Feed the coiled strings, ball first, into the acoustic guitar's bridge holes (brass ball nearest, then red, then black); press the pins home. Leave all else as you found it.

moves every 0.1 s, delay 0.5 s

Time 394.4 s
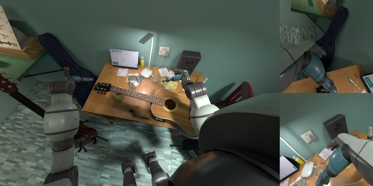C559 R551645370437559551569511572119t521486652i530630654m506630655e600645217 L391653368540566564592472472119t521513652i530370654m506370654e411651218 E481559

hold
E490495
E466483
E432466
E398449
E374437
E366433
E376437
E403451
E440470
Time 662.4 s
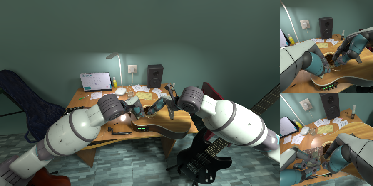C540 R512620346428569491525539589005t521540652i525576655m509554593e640603269 L500623344547588500500500400000t522452654i525434656m509444578e378619268 E494540

R494508498
R494508498
R495509498t500501500
R495508498
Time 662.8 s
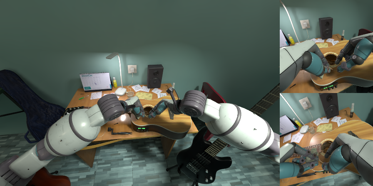C540 R513621342428569490525539589007t521538653i524578655m509554593e643602266 L500623344547588500500500400000t522452654i525434656m509444578e378619268 E494540

R496506499
hold
hold
hold
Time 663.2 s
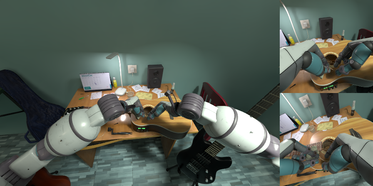C540 R511625341428568490525539589007t521539653i524578655m509554593e642605265 L500623344547588500500500400000t522452654i525434656m509444578e379619268 E494540

R500501499
R499503499
hold
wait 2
Rt500501500i500499500
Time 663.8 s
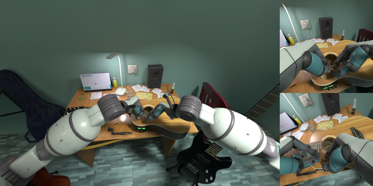C540 R510626340428569490525539589006t521540653i524578655m509554593e640606265 L500623344547588500500500400000t522452654i525434656m509444578e378619268 E494540

Rt500504500i500496500
hold
Rt500504500i501495500
Rt500504500i501495500
Rt500504500i501495500
Rt500504500i501495500
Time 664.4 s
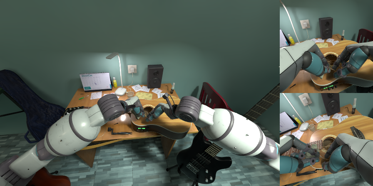C540 R510627340428569490525539589006t521540653i524578655m509554593e640607265 L500623344547588500500500400000t522452654i525434656m509444578e378619268 E494540

Rt500504500i501495500
Rt500504500i501494499
Rt500504500i501494499
Rt499505500i500494499
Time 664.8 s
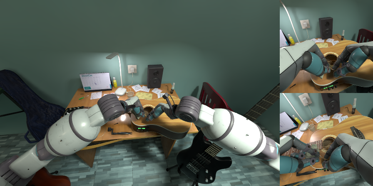C540 R510627340428569490525539589000t522544653i524572655m509554593e640607265 L500623344547588500500500400000t522452654i525434656m509444578e378619268 E494540

Rt499506500
Rt500505499
Rt502510496i502490497m500500497
Rt502515494i503484495m500499496
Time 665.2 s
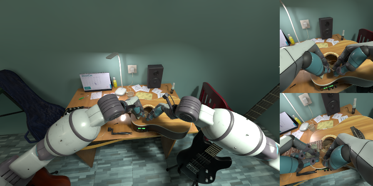C540 R510627340428569490525539589000t522548654i525567656m509554593e640607265 L500623344547588500500500400000t522452654i525434656m509444578e378619268 E494540

Rt502517494i503483494
Rm500500496
Rm500500496
Rm500500496
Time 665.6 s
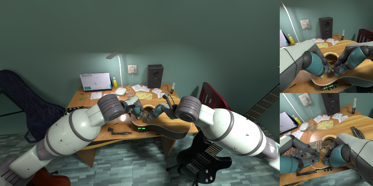C540 R510627340428569490525539589000t521551654i525566655m509554593e640607265 L500623344547588500500500400000t522452654i525434656m509444578e378619268 E494540

Rm500500496
Rm500500496
Rm500500496
Rm500500497
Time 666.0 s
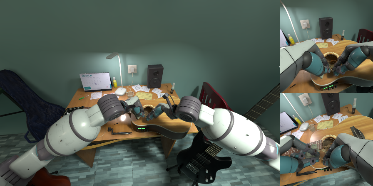C540 R510627340428569490525539589000t521550654i526564655m509553589e640607265 L500623344547588500500500400000t522452654i525434656m509444578e378619268 E494540

Rm500501497
hold
Rm500502498
hold
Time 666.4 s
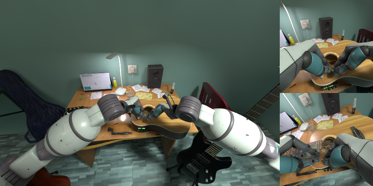C540 R510627340428569490525539589000t521551654i526564655m509554583e640607265 L500623344547588500500500400000t522452654i525434656m509444578e378619268 E494540

hold
R500498500
R501495500
R501493501e503494503
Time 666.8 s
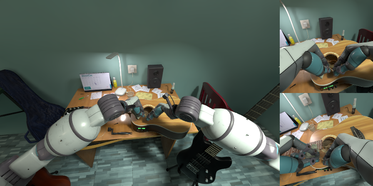C540 R510627340428569490525539589000t521551654i526564655m509555579e640607265 L500623344547588500500500400000t522452654i525434656m509444578e378619268 E494540

R501493501
R501493501
R501494501
R501496501
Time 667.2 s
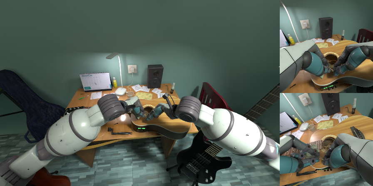C540 R510627340428569490525539589000t521551654i526564655m509556578e640607265 L500623344547588500500500400000t522452654i525434656m509444578e378619268 E494540

hold
hold
hold
hold
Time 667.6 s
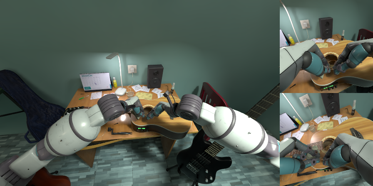C540 R510625341428569490525539589000t521551654i526564655m509556578e641605266 L500623344547588500500500400000t522452654i525434656m509444578e378619268 E494540

hold
hold
hold
hold
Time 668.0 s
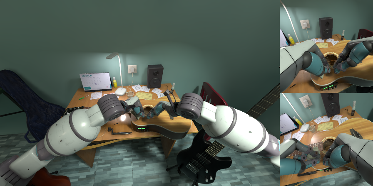C540 R510624341428569490525539589000t521551654i526564655m509556578e641605266 L500623344547588500500500400000t522452654i525434656m509444578e378619268 E494540

hold
hold
hold
hold
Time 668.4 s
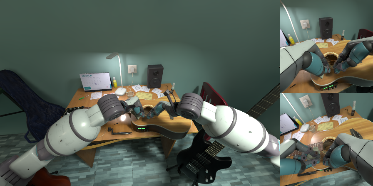C540 R510624341428569490525539589000t521551654i526564655m509556578e641605266 L500623344547588500500500400000t522452654i525434656m509444578e378619268 E494540

hold
hold
R500497500
R499495501
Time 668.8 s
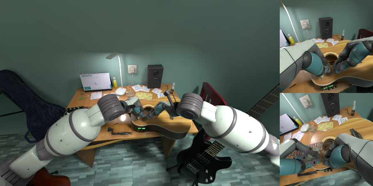C540 R510624341428569490525539589000t521551654i526564655m509556578e641605266 L500623344547588500500500400000t522452654i525434656m509444578e378619268 E494540

R499493502
R498494503
R498494503
R497495504
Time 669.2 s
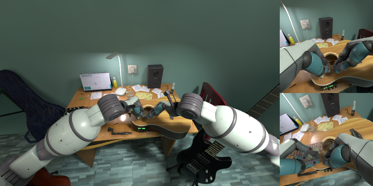C540 R510624341428569490525539589000t521551654i526564655m509556578e641605266 L500623344547588500500500400000t522452654i525434656m509444578e378619268 E494540

R497495504
R498496505
R499498505
R499499506
